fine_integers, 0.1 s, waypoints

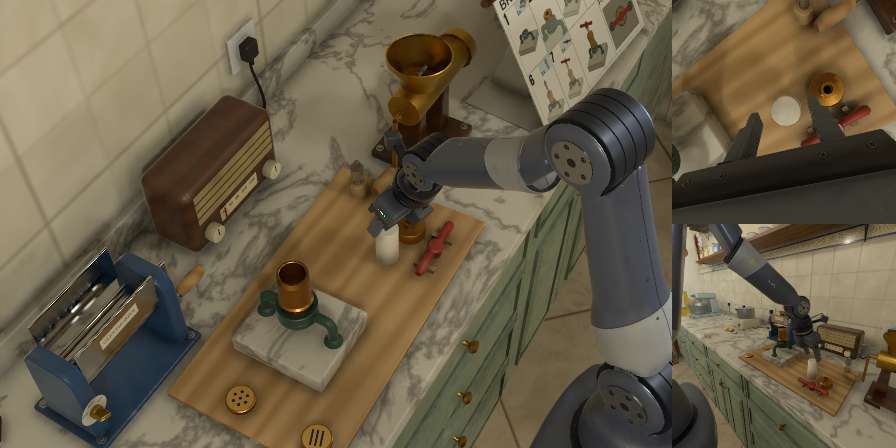R 544 -121 118, 40 -9 -91, -25 -97 -1, 57. Base. Camera 15 715 1296, 39 -51 -77, -83 -56 -5
54406,-12104,11831,30098,-3934,6420,5677,0,0,0

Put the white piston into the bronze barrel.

55241,-12352,9916,30094,-3940,6433,5677,9,9,5
